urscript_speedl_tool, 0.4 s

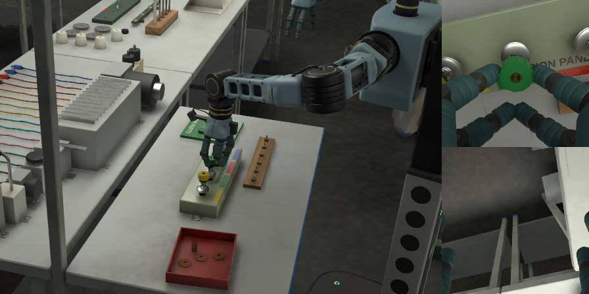R 304 696 2149, 0 100 0, -48 0 -88, 112, tips 19 -66 131, 19 66 131, -19 66 131, -19 -66 131. L 40 877 1557, -1 100 0, 42 0 91, 22, tips 19 19 131, 19 -19 131, -19 -6 127, -19 6 127. Base. Camera 981, 3 47 88, 100 -6 0

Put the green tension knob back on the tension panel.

speedl(in_tool([0.000, 0.001, 0.000, 0.00, 0.00, 0.00]), a=5) # right
rq_move(0) # right
set_thumb([0.000, 0.000, 0.000]) # right
set_index([0.000, 0.000, 0.000]) # right
set_middle([0.000, 0.000, 0.000]) # right
set_ring([0.000, 0.000, 0.000]) # right
speedl(in_tool([0.017, -0.034, 0.001, -0.01, 0.00, 2.20]), a=5) # left
rq_move(239) # left
set_thumb([0.000, 0.000, 0.000]) # left
set_index([0.000, 0.000, 0.000]) # left
set_middle([0.000, 0.000, 0.000]) # left
set_ring([0.000, 0.000, 0.000]) # left
set_base([0.000, 0.000, 0.000])
